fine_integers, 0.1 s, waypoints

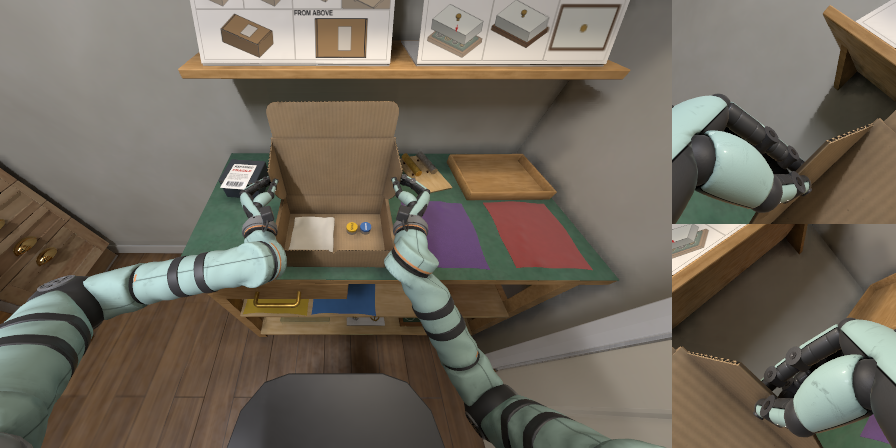R 547 -144 196, 90 43 0, 43 -90 0, 0, tips 15 31 105, 23 41 105, 4 43 105. L 546 147 194, 91 -42 0, -42 -91 0, 0, tips 13 -32 104, 18 -43 106, 4 -44 104. Base. Head 0 43. Camera 154 0 537, 62 0 -79, 0 -100 0
54743,-14363,19631,-19684,-4544,-19780,0,1500,3089,10453,2286,4107,10486,428,4253,10457,54634,14748,19416,19811,-4391,19744,0,1316,-3190,10439,1794,-4283,10564,366,-4377,10421,0,0,0,-16,7512

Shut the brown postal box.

54674,-13267,19578,-19906,-4230,-19979,0,1400,4889,9653,1677,3263,10106,350,3650,10160,54569,13636,19561,19946,-4086,20035,76,1416,-4890,9739,1586,-2848,9891,337,-4092,10245,2,-85,-2,-34,7510
